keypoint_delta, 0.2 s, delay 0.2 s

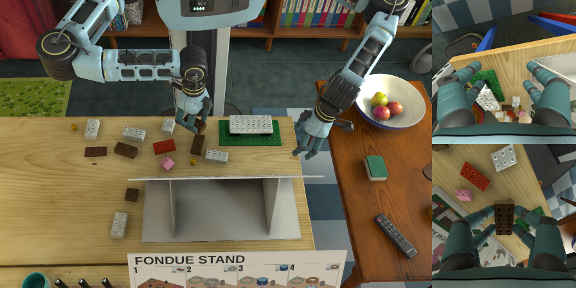R -31 891 680, -1 100 0, 54 1 84, 27, tips 19 -21 130, 19 22 131, -19 22 130, -19 -21 130. L 280 920 638, -20 98 3, -17 0 -98, 72, tips 19 44 131, 19 -44 131, -19 -44 131, -19 43 131. Base. Camera 1001, 3 83 56, 100 -4 0

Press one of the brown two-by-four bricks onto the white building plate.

R625497542525501508479501493t500507498i500488496m500488497r500511497 L501500500498500496500500505t500500500i500500500m500500500r500501500
